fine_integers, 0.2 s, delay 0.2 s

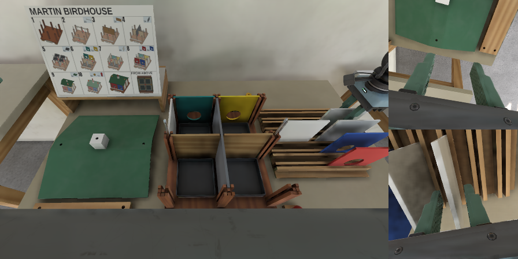R 550 -533 873, 0 0 -100, 100 2 0, 30. L 424 410 1103, -1 1 -100, -100 -2 1, 50. Base. Head 0 56. Camera 178 0 1317, 57 0 -82, 0 -100 0
54963,-53349,87345,22023,22401,3,3036,42358,40972,110342,22399,-22016,-160,5012,0,0,0,-16,9700

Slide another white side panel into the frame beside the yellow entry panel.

54941,-53370,87281,22038,22409,35,37,42343,40965,110351,22399,-22014,-160,5012,-9,-11,0,-21,9700
